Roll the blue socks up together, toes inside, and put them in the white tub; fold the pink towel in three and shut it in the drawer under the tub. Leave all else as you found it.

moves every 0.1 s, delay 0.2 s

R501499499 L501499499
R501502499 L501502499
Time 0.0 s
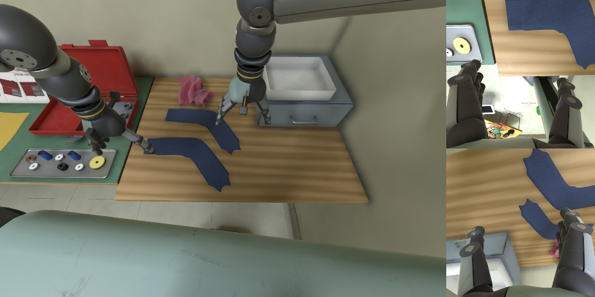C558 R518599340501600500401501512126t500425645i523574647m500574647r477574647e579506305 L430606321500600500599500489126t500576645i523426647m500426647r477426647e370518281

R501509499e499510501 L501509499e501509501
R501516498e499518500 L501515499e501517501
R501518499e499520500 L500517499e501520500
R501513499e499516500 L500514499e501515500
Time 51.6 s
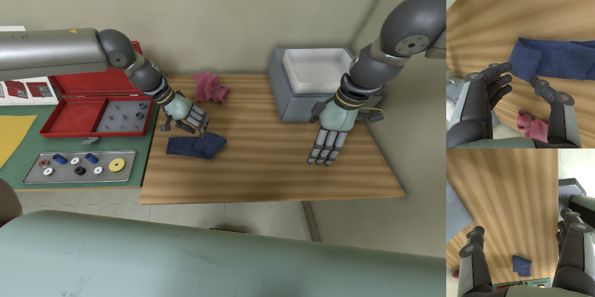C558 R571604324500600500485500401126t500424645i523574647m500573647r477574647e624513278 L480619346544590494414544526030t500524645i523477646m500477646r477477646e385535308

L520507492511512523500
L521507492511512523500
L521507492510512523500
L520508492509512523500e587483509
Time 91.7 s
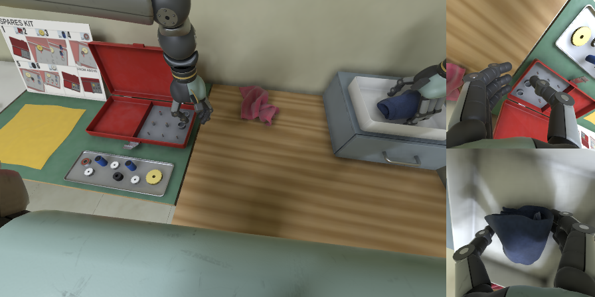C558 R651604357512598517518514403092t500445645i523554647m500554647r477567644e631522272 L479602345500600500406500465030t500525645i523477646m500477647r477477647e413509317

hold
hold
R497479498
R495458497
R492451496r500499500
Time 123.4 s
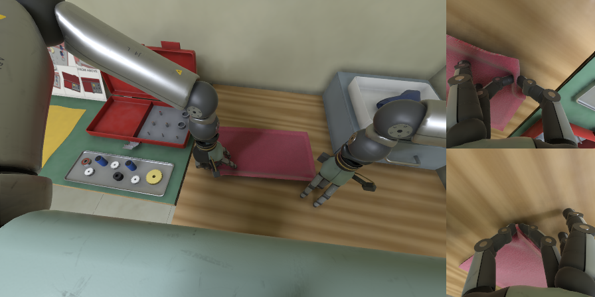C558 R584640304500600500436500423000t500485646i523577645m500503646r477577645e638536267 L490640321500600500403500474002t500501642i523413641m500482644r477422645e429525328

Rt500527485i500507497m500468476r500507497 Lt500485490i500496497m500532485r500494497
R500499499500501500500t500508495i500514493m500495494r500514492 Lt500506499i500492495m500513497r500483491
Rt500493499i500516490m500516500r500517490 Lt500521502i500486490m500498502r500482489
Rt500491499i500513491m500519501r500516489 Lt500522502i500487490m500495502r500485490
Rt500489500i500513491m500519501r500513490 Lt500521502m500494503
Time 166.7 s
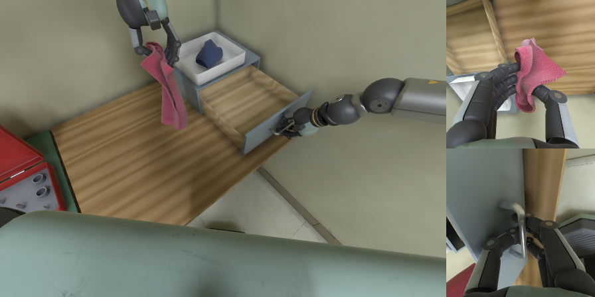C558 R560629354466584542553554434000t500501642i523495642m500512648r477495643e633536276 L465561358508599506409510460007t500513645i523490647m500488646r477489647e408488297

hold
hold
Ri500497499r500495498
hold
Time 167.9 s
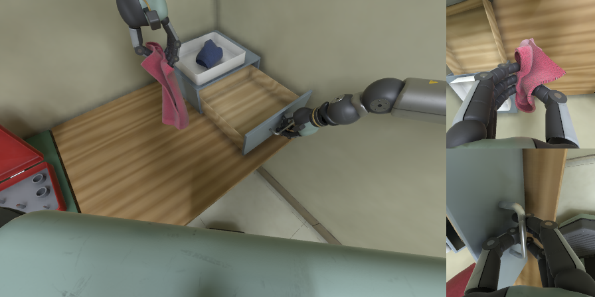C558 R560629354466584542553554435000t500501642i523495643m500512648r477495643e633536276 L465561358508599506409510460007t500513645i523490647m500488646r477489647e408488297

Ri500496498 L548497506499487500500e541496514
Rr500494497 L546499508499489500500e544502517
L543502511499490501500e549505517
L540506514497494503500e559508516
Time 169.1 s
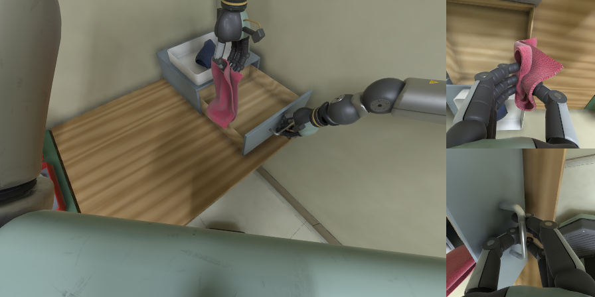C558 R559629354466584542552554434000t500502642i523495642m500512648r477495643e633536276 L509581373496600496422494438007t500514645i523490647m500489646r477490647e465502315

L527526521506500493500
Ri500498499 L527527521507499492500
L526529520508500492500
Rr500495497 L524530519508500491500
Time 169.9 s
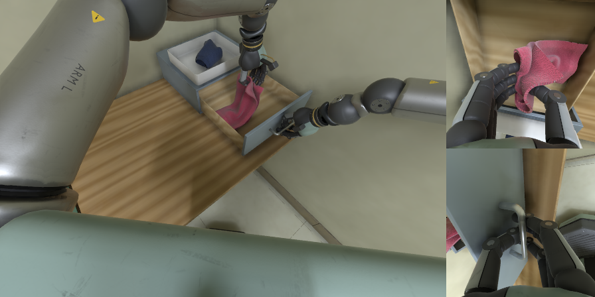C558 R559629354466584542552554435000t500502642i523495642m500512648r477495643e633536276 L532608391517598513424521439007t500512645i523490647m500488647r477490647e470525323

Rt500524481 L515526511506500493500
L514526510505500494500
Rr500495498 L512526510505500494500
L513525510505500494500
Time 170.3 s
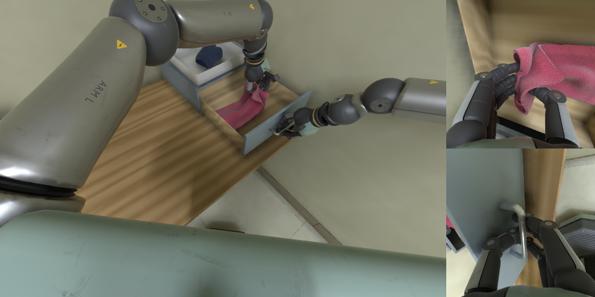C558 R559629354466584542552554435000t500502641i523495642m500512648r477495643e633536276 L539619397525595520426533441007t500512645i523490647m500487647r477490647e471533325

L512523509505500495500
L508516504504500496500
Ri500498499
L499500498
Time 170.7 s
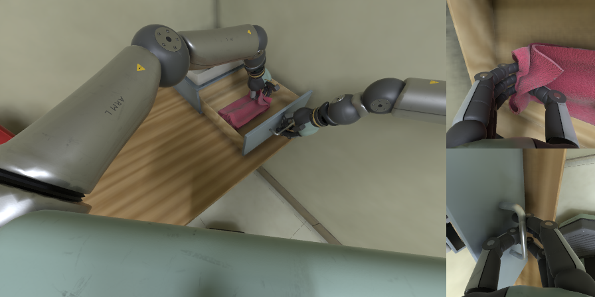C558 R559629354466584542552554435000t500502641i523495642m500512648r477495644e633536276 L546632402533590527429543443007t500512645i523490647m500487647r477490647e474546325

hold
hold
hold
hold
Lt500503500i500497500m500500499r500497500
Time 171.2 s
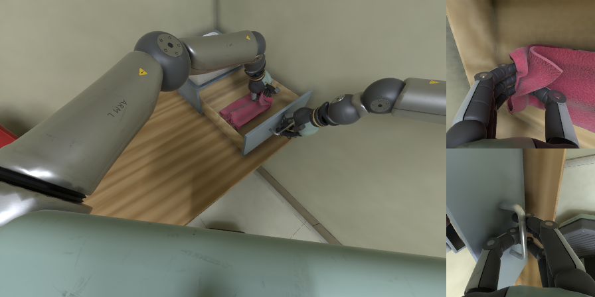C558 R559629354466584542552554435000t500502641i523495643m500512648r477495644e633536276 L546632403534590528430544444007t500512644i523490647m500487647r477489647e473546326

Lt500508501i500493500m500496499r500493500
Lt500513501i500488500m500493499r500489500
L498500498t500517501i500488500m500490499r500488500
Lt500520500i500490500m500489499r500490500
Ri500498500 Lt500519500m500493500r500494500
Lt500517500m500498500
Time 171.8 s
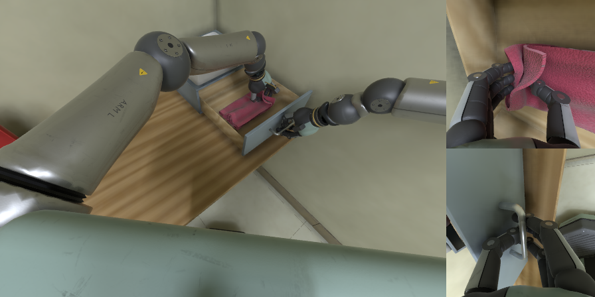C558 R559629354466584542552554435000t500502641i523495643m500512648r477495644e633536276 L546632403534590528430544444021t500519644i523479647m500480646r477480647e473546325

Rt500525481i500498499 Lt500514501i500499500
Rt500523483i500495496r500492495 L498502497t500507501i500501499m500500501r500501499
Rt500524482i500496497r500493496 L499501498t500494501i500505499m500503500r500505499
Ri500497498 L501499499t500484497i500510498m500508498r500510498
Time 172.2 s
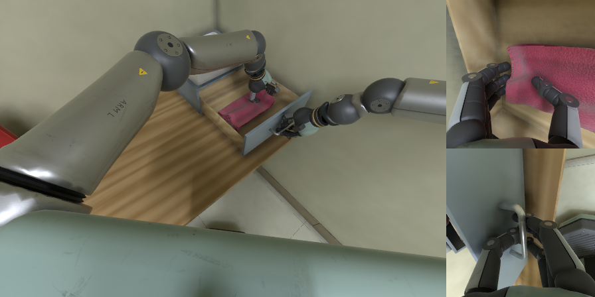C558 R559629354466584542552554435000t500502641i523495643m500512648r477495644e633536276 L546631403535590528430545444038t500529643i523474647m500474646r477474647e473546326

Ri500498499r500494497 L502498500t500476492i500513496m500513496r500513496
L503497501t500482494i500510497m500510497r500510497
L502494501500500500500t500493499i500505499m500505499r500505499
L500489499t500503504i500501502m500500502r500501502e506497497
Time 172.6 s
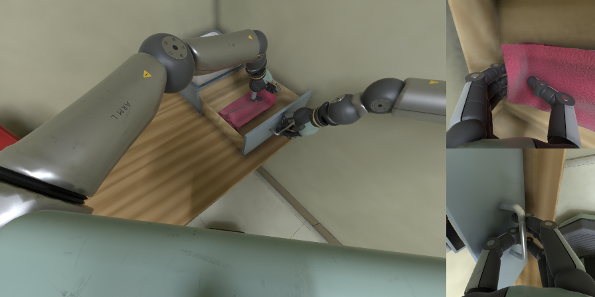C558 R559629354466584542552554435000t500502641i523495642m500512648r477494643e633536276 L547631404534590528430544444012t500513639i523485644m500483644r477485644e476547324

L497477497t500506505i500499502r500499502e496483501
Ri500498499 L491465493500501500500t500506504i500499502r500499502
L483461486501504502500
Rt500524481 L475462479501508504500t500503502
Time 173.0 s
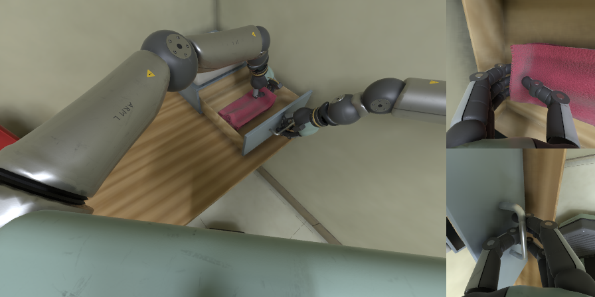C558 R559629354466584542552554435000t500502641i523495642m500512648r477494643e633536276 L547624404534590528430544444011t500513642i523486645m500484645r477486645e473539325

L470465474501511505500t500508502i500493501m500495501r500493501
Rr500495497 L467468472501512506500t500511502i500490501m500491501r500490501
L466471471501512507500t500511501i500489501m500491501r500489501
L466474471500512507500i500493500r500493500
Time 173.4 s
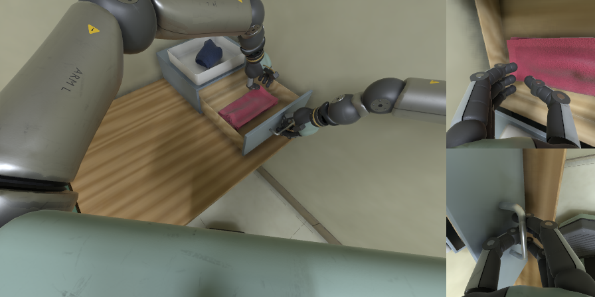C558 R559629354466584542552554435000t500502641i523495642m500512648r477495643e633536276 L537609395532591525421541454018t500518644i523483646m500482646r477483646e456522326

L465477470500512507500m500497500e472471490
L464480469499512507500e472473488
L463484468498511507500e473478488
L462489467496509507500e474482489
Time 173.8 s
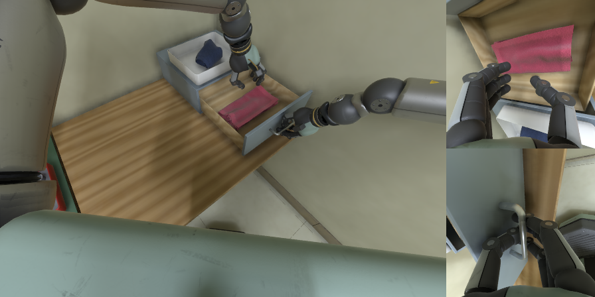C558 R559629354466584542552554435000t500502641i523495642m500512648r477495643e633536276 L524599385528594522411534468034t500527645i523474647m500475647r477475647e445511323

Ri500498500 L462492467496509507500e475484488
L462494466496509507500e476486487
R502496498i500498499r500495498 L461494465496509507500e476488487
L461494465496509507500e476488486
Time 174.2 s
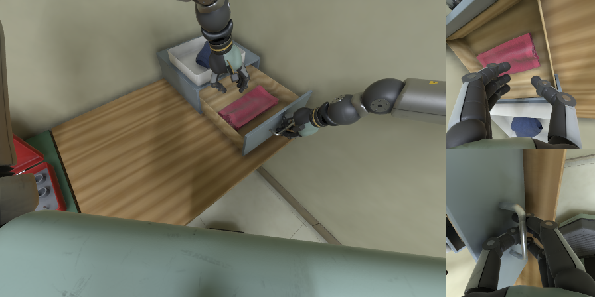C558 R560630354466584542552554435000t500502641i523495643m500512648r477495643e633537276 L507594371521597516405524481035t500527645i523474647m500474647r477474647e432502317

Rt500523484i500495497r500493496 L462495465496509507500e478489485
L462495465496509507500e479490484
Rt500524482i500497499r500494497 L462494465496509507500e478492485
Rt500524481i500498499 L462494466496508507500e475500489
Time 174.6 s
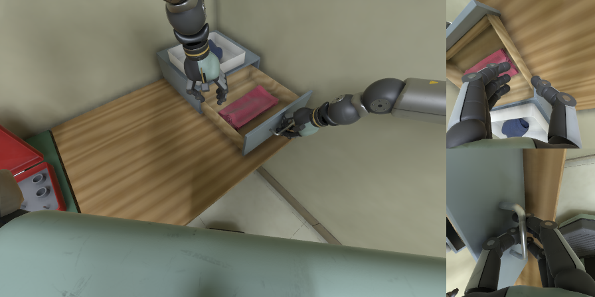C558 R560629354466584542552554434000t500502641i523495643m500512648r477495643e633536276 L490592356513599509401513494035t500527645i523474647m500474647r477474647e420496310

L462495465496509507500
Ri500497498m500475489 L466496469496508506500
Rt500524481 L480497481497505504500
L494498493
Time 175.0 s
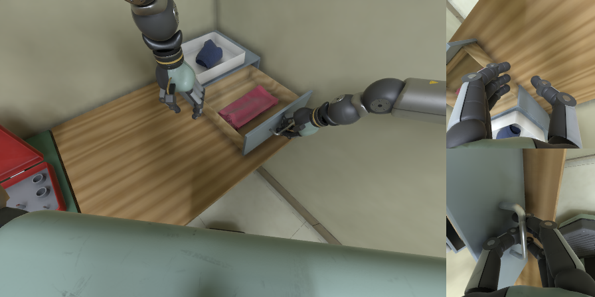C558 R560629354466584542552554434000t500502641i523495643m500512648r477495643e633536276 L471590340503600502400502509035t500528645i523474647m500474647r477474647e406494301

hold
hold
hold
L503500500501501500500
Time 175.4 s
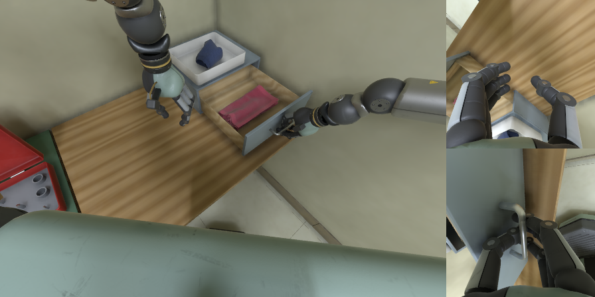C558 R560629354466584542552554434000t500502641i523495643m500512648r477495643e633536276 L468590337500600500401500511035t500528645i523474647m500474647r477474647e405494301

L519504509501507500500t500496500i500504500m500504500r500504500
L537508519500513500500t500495500i500505500m500505500r500505500
Rt500523484i500495498r500492496 L547510524500516500500i500505500m500505500r500505500e551502525
Rt500524482i500497499r500494497 L548509524500517500500t500495500i500505500m500505500r500505500e552503521
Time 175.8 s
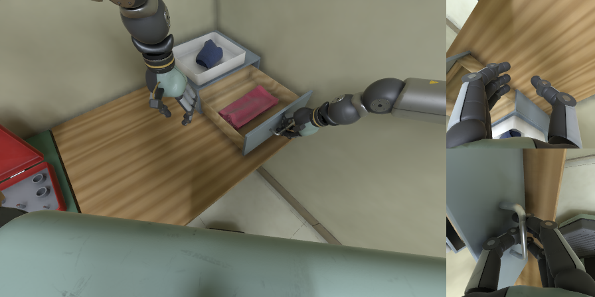C558 R560629355466584542553554434000t500502641i523495643m500512648r477495643e634537276 L472590339500600500401500516034t500527645i523475647m500475647r477475647e409494303

Rt500524481 L546509523500517500500t500495500i500505500m500505500r500505500e551506518
L545511523501517499500t500495500i500505500m500505500r500505500e551510516
L543515522501516499500t500495500i500505500m500505500r500505500e549514514
Ri500497498 L540520521500515499500t500495500i500505500m500505500r500505500e547518513
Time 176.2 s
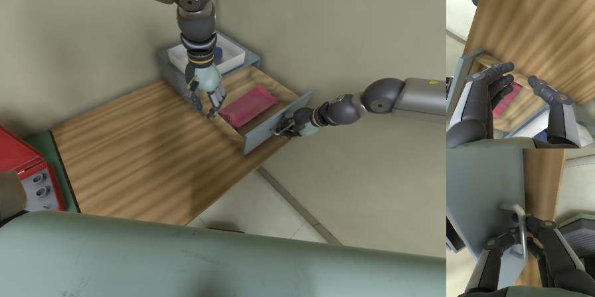C558 R560629354466584542552554434000t500502642i523495643m500512648r477495643e633536276 L494596351500600499410500543021t500521645i523482647m500482647r477482647e436496314

L536527519501513500500t500495500i500505500m500505500r500505500
L532532517501511500500t500495500i500505500m500505500r500505500
L526534514501510499500t500499500i500501500m500501500r500501500
L520534510501508499500t500492497i500504498m500504498r500504498e524533512
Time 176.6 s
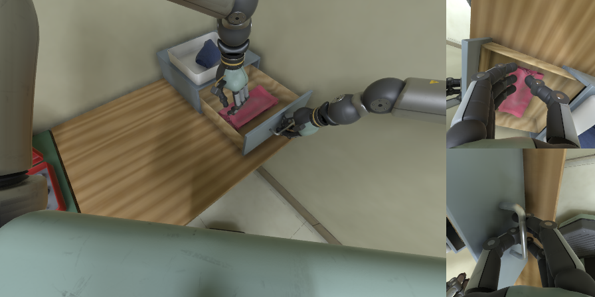C558 R559629354466584542552554434000t500502641i523495643m500512648r477495643e633536276 L510605359500600499420500560011t500516645i523486647m500487647r477487647e452502317

L512532506t500499500i500501500m500501500r500501500e515532511
L505529503t500496498i500502499m500502499r500502499e508529510
L499524502t500490495i500505498m500506498r500505498e502525509
L496519503t500483491i500510496m500510496r500510496e501520507
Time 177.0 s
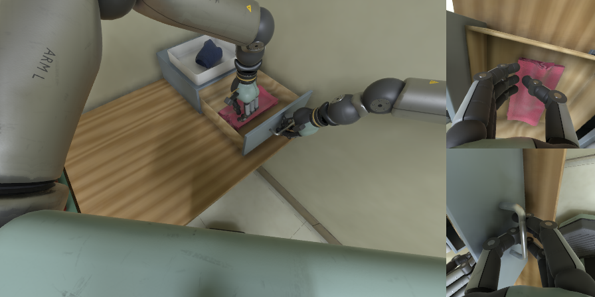C558 R559629354466584542552554435000t500502641i523495643m500512648r477495643e633536276 L520621365500600499427500568003t500511644i523490646m500490646r477490646e463518323

L494512505t500486493i500508497m500508497r500508497e500515505
L492506508500501500500t500492496i500504499m500506498r500504499e498513504
Ri500498499 L490503510t500508504i500493503m500498501r500492503e497513504
Rt500525480 L489501510t500509504i500492504m500498501r500492504e497509503
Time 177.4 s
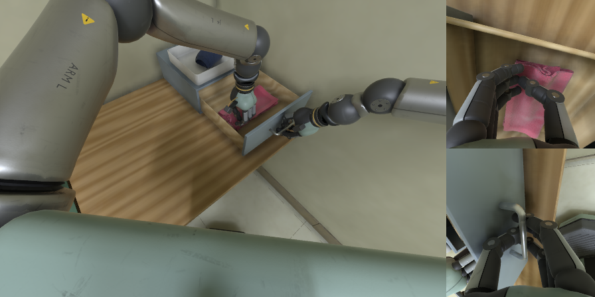C558 R559629354466584542552554435000t500502641i523495643m500512648r477495643e633536276 L519629367500600500427500568000t500504640i523498643m500491646r477498643e462524325

L489501510i500493503r500493503
L489500510
L489500511t500502501e499510503
L490501510e498512503
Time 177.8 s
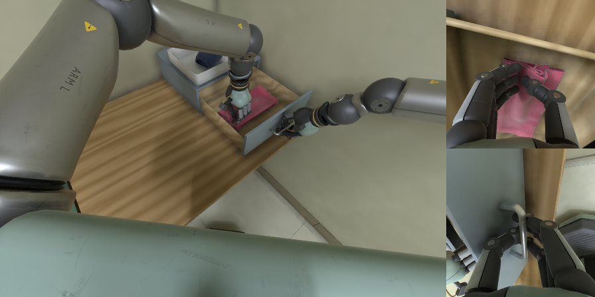C558 R559629354466584542552554435000t500502641i523495643m500512648r477495643e633536276 L514630372500600499427500569003t500511644i523491646m500490647r477491646e461527326

L494501505t500500501e500509502
L497499501
hold
hold
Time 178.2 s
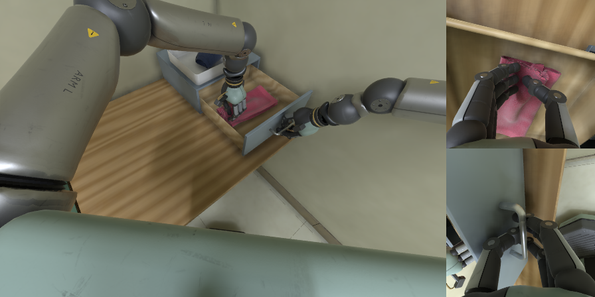C558 R559629354466584542552554435000t500502641i523496643m500512648r477495643e633536276 L511631376500600500427500569004t500512645i523490646m500490647r477490646e460530327

hold
hold
Rr500495498 L500485497
L500471496t500501500
L498464495
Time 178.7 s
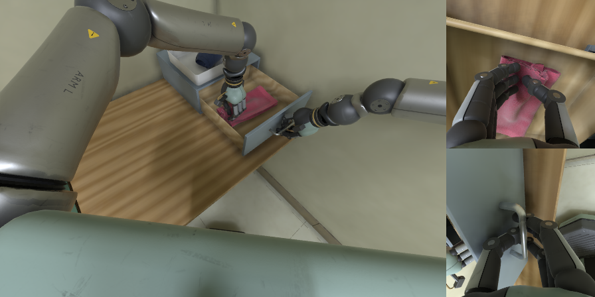C558 R559630354466584542552554435000t500503641i523496643m500512648r477495644e633536276 L511629376500600499427500569004t500511645i523490646m500490647r477490646e459528327

Rr500494497 L496465493500499500500
L492465489500497500500
Ri500498499 L486465484500494500500
L480463477500490500500
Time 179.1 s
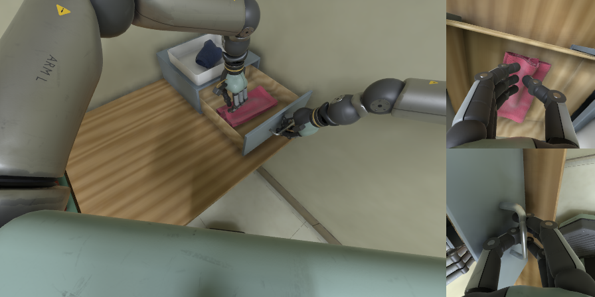C558 R559629354466584542552554435000t500503641i523496643m500512648r477496644e633537276 L510616374500600500427500568005t500512645i523490646m500490647r477490646e457521326

L475465472500488500500e465476491
L471470470500488500500e463478489
L468475468500487500500e462477486
L465482466499487500500e460482485
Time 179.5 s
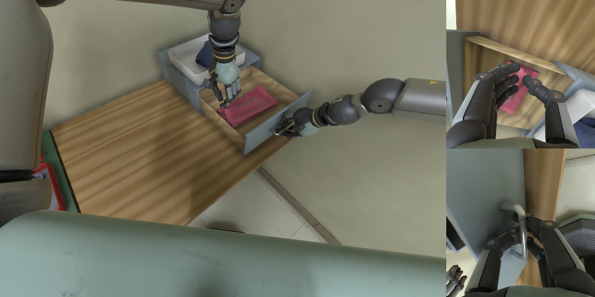C558 R559629354466584542552554435000t500503641i523496643m500512648r477496644e633536276 L499599363500600501416500554005t500512645i523490646m500490647r477490646e438508321

L462488464499487500500
L461491464499487500500e457492483
L461492464499486500500e460488478
L462493464500486500500e460493477
